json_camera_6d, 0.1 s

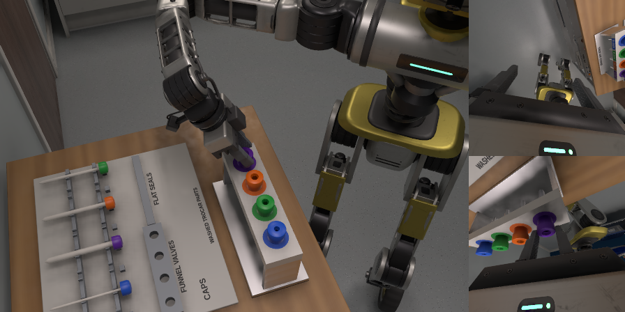R 23 -8 961, 51 51 69, -6 -78 62, 33. L 417 -4 672, 0 62 79, -93 -29 23, 110. Base. Camera 910, 0 -62 -79
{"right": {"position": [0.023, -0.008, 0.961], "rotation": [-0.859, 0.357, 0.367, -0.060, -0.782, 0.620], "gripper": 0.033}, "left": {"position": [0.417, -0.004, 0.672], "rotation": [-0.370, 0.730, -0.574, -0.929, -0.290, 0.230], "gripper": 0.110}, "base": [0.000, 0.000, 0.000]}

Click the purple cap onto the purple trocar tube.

{"right": {"position": [0.023, 0.001, 0.972], "rotation": [-0.862, 0.351, 0.366, -0.059, -0.786, 0.615], "gripper": 0.000}, "left": {"position": [0.416, -0.003, 0.672], "rotation": [-0.370, 0.732, -0.572, -0.929, -0.289, 0.231], "gripper": 0.110}, "base": [0.000, 0.000, 0.000]}
